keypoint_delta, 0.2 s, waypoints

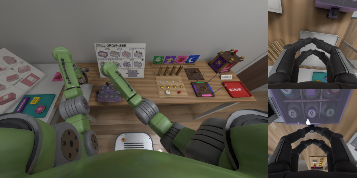R -80 618 361, 25 97 0, -1 0 100, 11, tips 18 -14 146, 18 13 147, -18 6 144, -18 -6 144. L -391 570 416, 0 100 1, 12 1 -99, 0, tips 19 5 146, 18 -8 146, -18 -4 146, -18 9 146. Base. Camera 688, 0 85 52, 100 0 0

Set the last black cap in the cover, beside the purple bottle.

R500505501500500511500499489t500510496i500486494m500493497r500506497 L500500500501499496499499505t500498499i500504498m500503499r500496499 B500500500
